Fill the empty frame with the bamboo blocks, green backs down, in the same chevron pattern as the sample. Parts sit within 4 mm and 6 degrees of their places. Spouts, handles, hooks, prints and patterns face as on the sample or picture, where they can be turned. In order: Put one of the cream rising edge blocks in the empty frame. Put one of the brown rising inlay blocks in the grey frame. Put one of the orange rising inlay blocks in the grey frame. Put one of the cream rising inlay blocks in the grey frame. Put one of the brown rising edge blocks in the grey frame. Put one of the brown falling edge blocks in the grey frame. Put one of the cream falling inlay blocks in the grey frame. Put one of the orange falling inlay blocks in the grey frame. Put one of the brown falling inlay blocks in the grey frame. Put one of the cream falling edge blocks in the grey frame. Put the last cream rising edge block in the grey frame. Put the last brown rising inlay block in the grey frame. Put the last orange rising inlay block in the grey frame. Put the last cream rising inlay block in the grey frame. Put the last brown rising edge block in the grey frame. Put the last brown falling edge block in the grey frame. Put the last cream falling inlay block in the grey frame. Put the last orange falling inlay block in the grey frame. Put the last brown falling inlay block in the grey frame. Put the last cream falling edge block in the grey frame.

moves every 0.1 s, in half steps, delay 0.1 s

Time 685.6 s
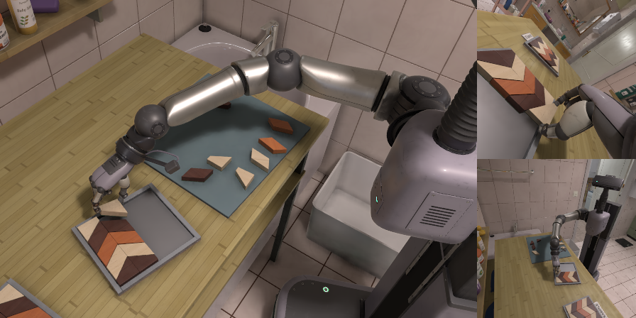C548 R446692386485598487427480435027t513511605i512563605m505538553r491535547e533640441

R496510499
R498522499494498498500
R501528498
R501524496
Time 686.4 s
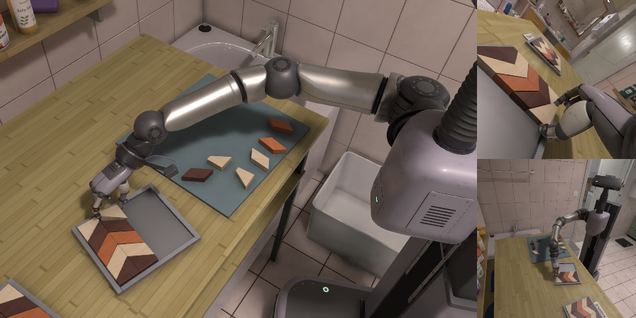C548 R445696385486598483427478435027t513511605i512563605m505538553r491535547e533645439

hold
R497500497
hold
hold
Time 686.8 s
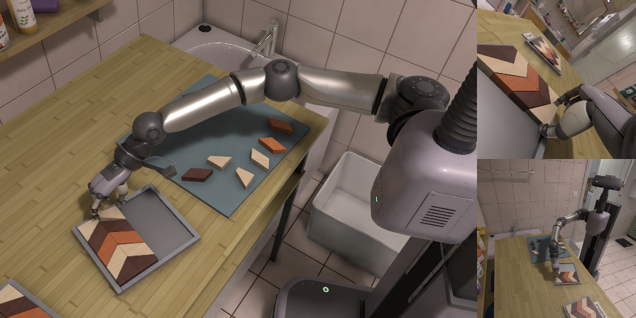C548 R444697385487598483427478435027t513511605i512562605m505538553r491535547e532645438

hold
R501498498t500506499i501494499
Rt500501500i500501500
R499496497t500499500i500502500
R499494496t500498500i500503500
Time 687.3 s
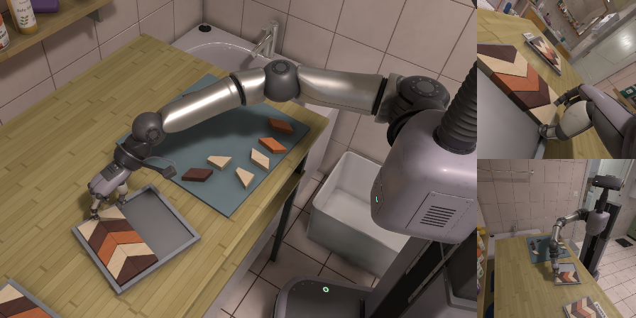C548 R444697385486598483427478435029t513509605i512564605m505538553r491535547e532645438

R501488498t500497500i500504500
R503482499t500493500i500509500m500499502r500499502
R506470502500496500500t500491500i500510500m500500505r500499504
R511462506500492500500t500496500m500500505r500498505
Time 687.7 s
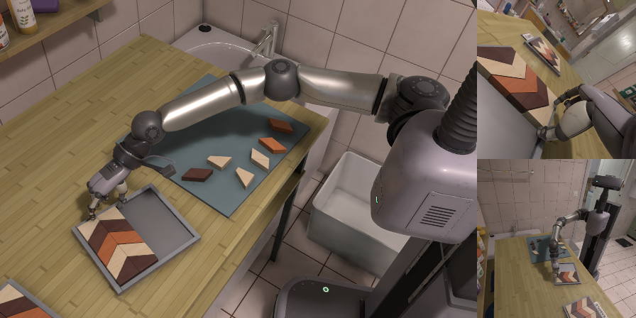C548 R444695385487598483427478435040t513503605i512572606m505537555r491535549e532644438

R519454512502484501500m500500505r500499505
R531456521503474499500m500500504r500500504
R547464530505458497500t500501500m500499504
R560474541506444496500
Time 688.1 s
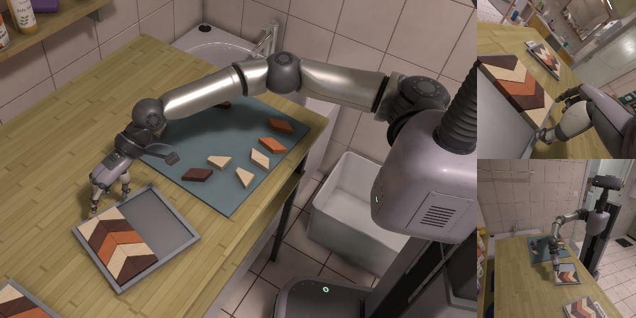C548 R447689387488598482433479429042t513502605i512576605m505537560r491534554e533642441

R576484552508430496500r500500501
R586490559509420497500m500500501
R593494564509414499500e517512533
R597494565511410499500e511512525
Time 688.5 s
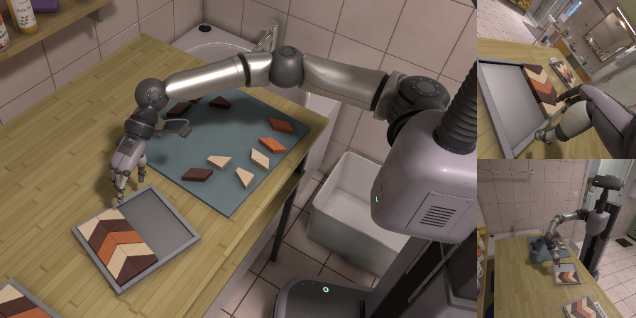C548 R458687395496599484462484409041t513502605i512576605m505537562r491534555e536642447

R599496565511408499500e510508520
R598498567511408499500e514498521
R599498565510408501500e514494523
R598500567510410501500
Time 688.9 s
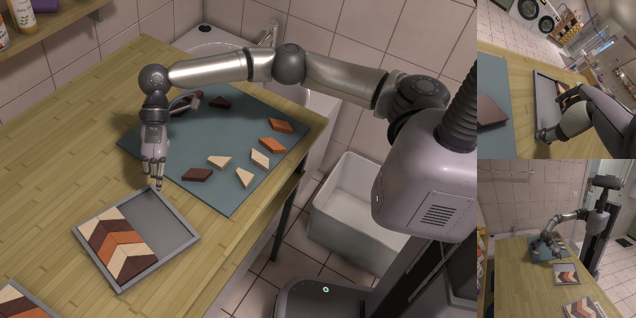C548 R473687405502599489508489401041t513502605i512576605m505537562r491534555e538644451

R601500566511408504500
R599504565511410506500
R594512562509414505500
R585518557507424504500
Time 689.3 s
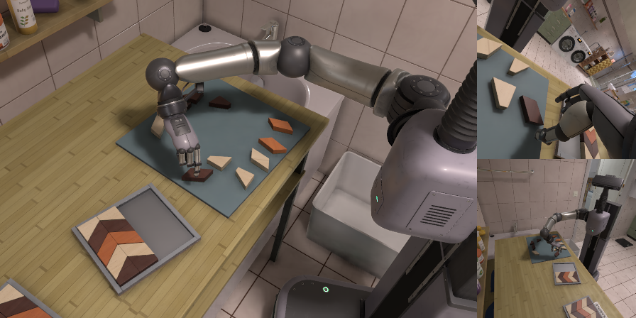C548 R487687415503600496552495415041t513502605i512576605m505537562r491534555e541642456

R571524546507436504500e527506534
R557528537505448504500
R542526526503462503500
R529522516501476503500
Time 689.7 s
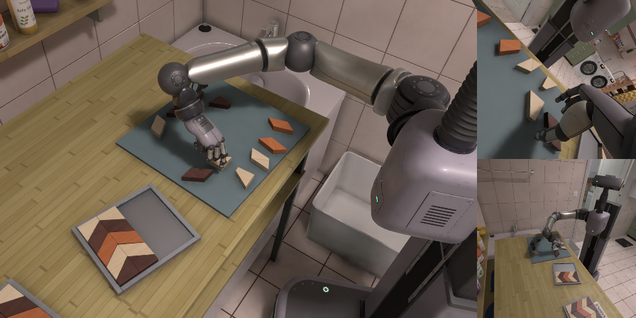C548 R498691423501600499578499437041t513502605i512576605m505537562r491534555e545642462

R518514508502486501500
hold
hold
hold
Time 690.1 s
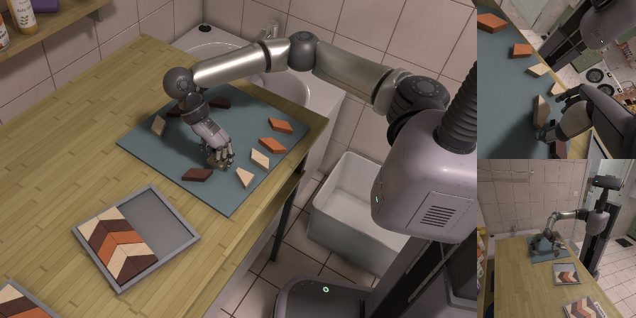C548 R501693425500600500583500444041t513502605i512576605m505537562r491534555e546643463

R501500498
hold
R501500498t500503500i500496500
R500510500t500504500
R500520500t500504500i500495500
R500524500t500504500i500495500
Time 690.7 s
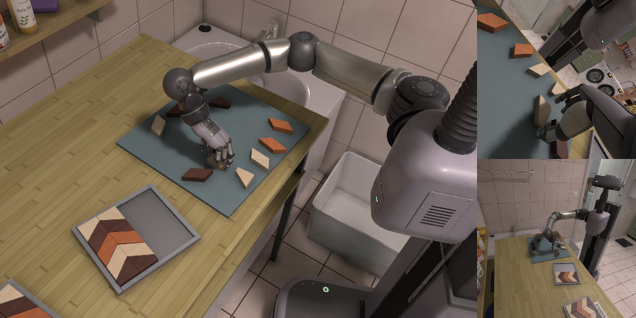C548 R501694425500600500583500444037t513505605i512572605m505537562r491534555e546643463

R501520498t500503500i500495500
Rt500503500i500495500
Rt500504500i500495500
Rt500504500i500495500
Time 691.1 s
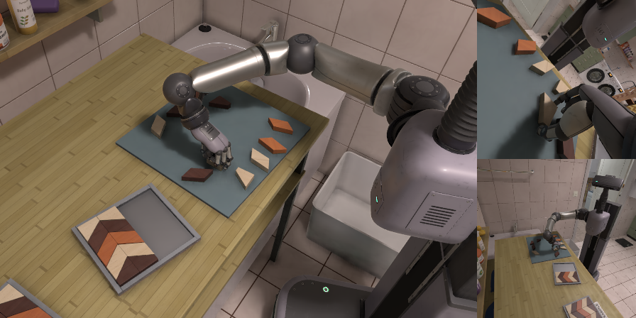C548 R501697425501600500583500444030t513509605i512566605m505537562r491534555e546645463

Rt500504500i500495500
Rt500502500i500497500
R501496498t500506500i501493499m500500499r500500499
R501488498t501511499i502489498m500500497r500500497
R501476498t501512499
R499464497500502500500t501513498i501488498m500500497
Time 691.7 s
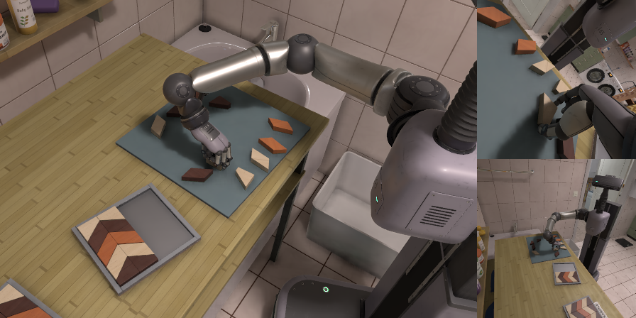C548 R500697425500600500583500444027t513511605i513563605m505537561r491534554e546645463

R496456494500506500500m500500497r500500498
R487454487500516500500r500500498
R476458482499526497500m500500497r500500498
R463466471497542497500e490498486
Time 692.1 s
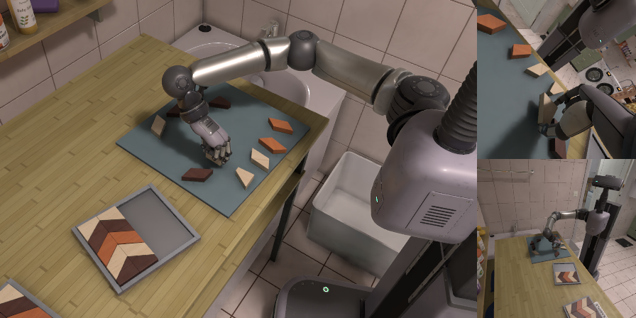C548 R499691424500600500580500440026t513512604i513563605m505537557r491534551e546641463

R450478465496556494500m500500498r500501498
R439488455493570496500m500500498
R428494449493580496500
R423496446493588496500m500501498r500501498
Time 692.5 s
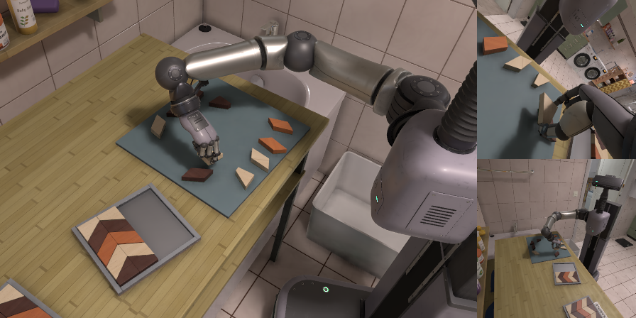C548 R493688420502600498564497423026t513512604i513563605m505537555r491535549e544642461

R421498445490590497500
R422498443490592499500e496512494
R421498445490592499500
R422498443489592501500
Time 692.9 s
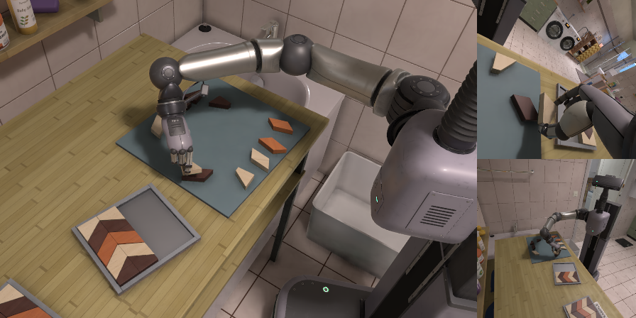C548 R481687412502600493523492403026t513512604i513563605m505538553r491536547e542642458

R422498443489592503500
R422498443490592505500
R424498444490590505500
R429498446492584506500
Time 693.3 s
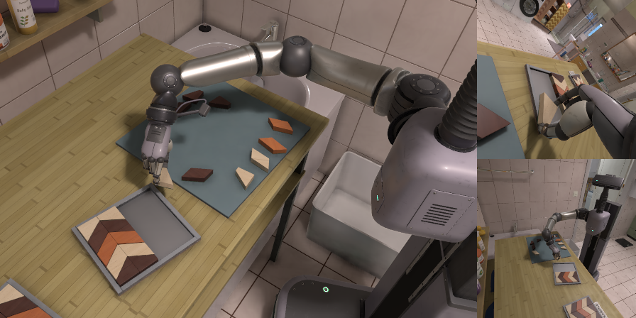C548 R469688403498599487475487404026t513512604i513563605m505538553r491536547e542643458

R436502450492576506500e487476483
R446508458494564506500e486478479
R459518466494552506500
R471520474496536505500
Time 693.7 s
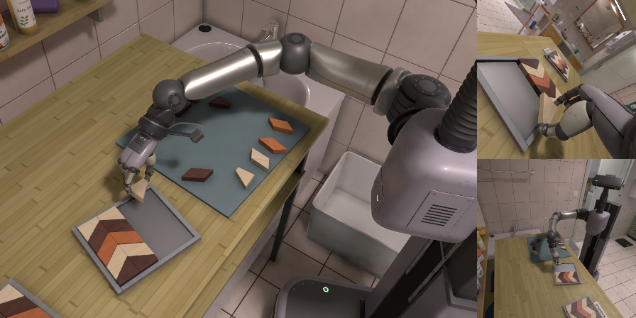C548 R458688396490599486439483423026t513512604i513563605m505538553r491536547e540639455

R480520483497524503500
R491514489499514502500
hold
hold
